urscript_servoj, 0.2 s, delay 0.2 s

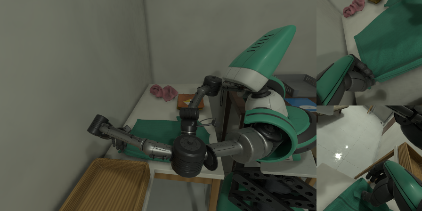R joints 125 -23 -89 71 110 -55 -14, 334 343 18, 0 -2 -100, -27 96 -2, 32, tips 15 24 124, 21 71 125, 4 70 125, -12 71 122, -28 72 109. L joints 127 54 -99 52 127 -87 -72, 651 390 37, -2 5 -100, -33 94 6, 0, tips 16 -40 126, 21 -54 126, 4 -50 126, -12 -47 122, -28 -49 110. Torso joints 67. Base. Camera 193 757 553, 48 -74 -48, -86 -50 -9
servoj([2.1811, -0.4039, -1.5467, 1.2370, 1.9184, -0.9644, -0.2401]) # right
rq_move(171) # right
set_thumb([0.015, 0.024, 0.124]) # right
set_index([0.021, 0.071, 0.125]) # right
set_middle([0.004, 0.070, 0.125]) # right
set_ring([-0.012, 0.071, 0.122]) # right
set_little([-0.028, 0.072, 0.109]) # right
servoj([2.2206, 0.9417, -1.7317, 0.9052, 2.2234, -1.5140, -1.2583]) # left
rq_move(255) # left
set_thumb([0.016, -0.040, 0.126]) # left
set_index([0.021, -0.054, 0.126]) # left
set_middle([0.004, -0.050, 0.126]) # left
set_ring([-0.012, -0.047, 0.122]) # left
set_little([-0.028, -0.049, 0.110]) # left
set_torso([0.067])
set_base([0.000, 0.000, 0.0000])

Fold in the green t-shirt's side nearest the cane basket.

servoj([2.1721, -0.3951, -1.5542, 1.2491, 1.9111, -0.9572, -0.2387]) # right
rq_move(200) # right
set_thumb([0.015, 0.031, 0.123]) # right
set_index([0.021, 0.067, 0.125]) # right
set_middle([0.004, 0.067, 0.125]) # right
set_ring([-0.012, 0.066, 0.122]) # right
set_little([-0.028, 0.067, 0.109]) # right
servoj([2.2194, 0.9403, -1.7315, 0.9011, 2.2242, -1.5147, -1.2606]) # left
set_thumb([0.017, -0.061, 0.118]) # left
set_index([0.020, -0.042, 0.122]) # left
set_middle([0.005, -0.044, 0.123]) # left
set_base([0.000, 0.000, -0.0003])
